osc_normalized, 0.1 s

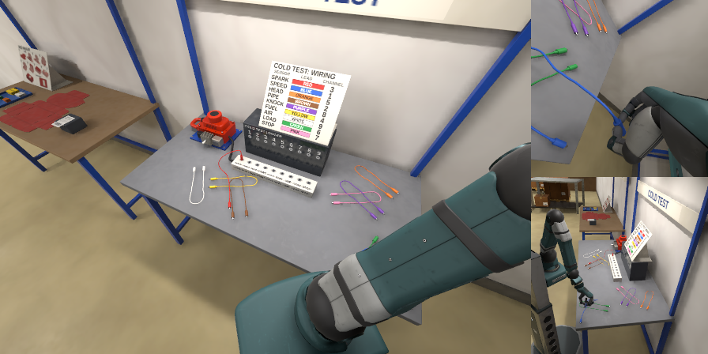R 56 -389 157, -35 -13 -93, 48 -88 -5, 3, tips 18 34 106, 18 58 108, 7 45 63. Base. Head -15 49. Camera 15 153 856, 64 -17 -75, -26 -97 0

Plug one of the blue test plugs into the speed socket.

[-0.040, 0.004, 0.200, 0.043, -0.043, -0.097, 0.99, -0.001, 0.013, -0.013, 0.000, -0.013, -0.007, 0.000, 0.000, 0.000, 0.000, 0.000, 0.000, 0.000, 0.000]
